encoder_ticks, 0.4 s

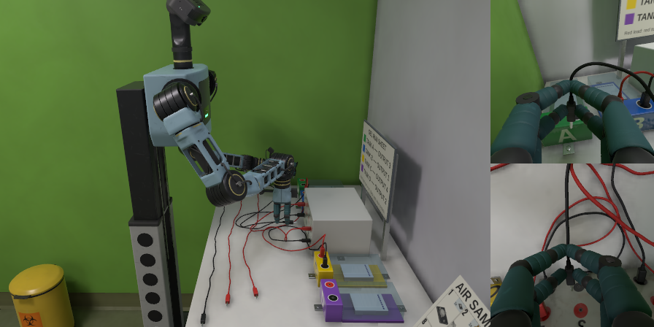R joints 27 12 -62 89 28 -92 -23, 378 -12 92, 2 0 -100, 13 99 0, 0, tips 19 -11 129, 19 -2 129, -19 7 130, -19 -15 130. L joints -17 -7 38 87 108 -44 -31, 443 387 140, 99 -6 -11, -7 -99 -14, 0, tips 19 2 130, 19 -7 131, -19 -12 130, -19 10 131. Torso joints 856. Base. Camera 323 -1250 763, -6 94 -34, 100 5 -2
2352,2181,1343,3061,2362,1006,1783,0,19,-11,129,19,-2,129,-19,7,130,-19,-15,130,1856,1970,2475,3042,3271,1549,1699,0,19,2,130,19,-7,131,-19,-12,130,-19,10,131,856,0,0,2048

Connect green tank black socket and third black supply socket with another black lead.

2375,2136,1330,2906,2363,1112,1707,1,18,17,112,19,-38,91,-19,-34,92,-19,28,96,1965,1951,2504,2914,3332,1548,1647,0,19,-28,106,19,37,90,-19,32,93,-19,-35,92,856,0,0,2048
